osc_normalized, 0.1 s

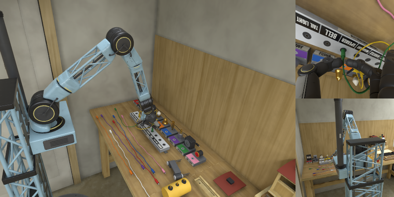R 734 69 76, 33 17 -93, -45 89 0, 7, tips 0 -17 158, 30 118 163, 0 13 159, -30 120 161. Base. Camera 112 -981 973, 42 77 -47, 89 -46 5

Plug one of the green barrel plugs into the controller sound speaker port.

[-0.044, -0.035, 0.016, 0.000, 0.000, 0.000, 0.77, 0.000, 0.000, 0.000, 0.000, -0.005, 0.008, 0.000, -0.008, -0.003, 0.000, 0.000, 0.000, 0.000, 0.000, 0.000]
